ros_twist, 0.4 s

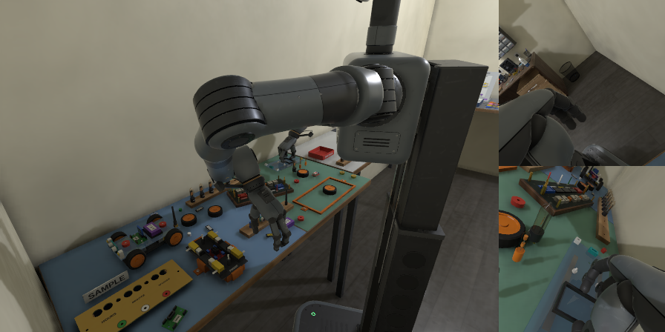R 357 -577 14, -1 0 -100, 66 76 -1, 22, tips 17 20 108, 26 72 108, 6 44 69, -13 40 61. L 291 216 138, 0 0 -100, 87 -49 0, 70, tips 16 -4 123, 28 -90 125, 6 -90 124, -13 -41 66. Base. Camera 156 798 632, 27 -87 -42, -96 -28 -4

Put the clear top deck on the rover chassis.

right_twist: {linear: {x: -0.003, y: 0.005, z: 0.067}, angular: {x: 0.00, y: 0.00, z: -0.01}}
right_gripper: {position: 0.007}
right_thumb: {thumb_x: 0.000, thumb_y: 0.000, thumb_z: 0.000}
right_index: {index_x: 0.000, index_y: 0.000, index_z: 0.000}
right_middle: {middle_x: 0.000, middle_y: 0.000, middle_z: -0.006}
right_ring: {ring_x: 0.000, ring_y: 0.003, ring_z: -0.008}
left_twist: {linear: {x: 0.000, y: 0.000, z: 0.000}, angular: {x: 0.00, y: 0.00, z: 0.00}}
left_gripper: {position: 0.070}
left_thumb: {thumb_x: 0.000, thumb_y: 0.000, thumb_z: 0.000}
left_index: {index_x: 0.000, index_y: 0.000, index_z: 0.000}
left_middle: {middle_x: 0.000, middle_y: 0.000, middle_z: 0.000}
left_ring: {ring_x: 0.000, ring_y: 0.000, ring_z: 0.000}
cmd_vel: {linear: {x: 0.000, y: 0.000}, angular: {z: 0.000}}
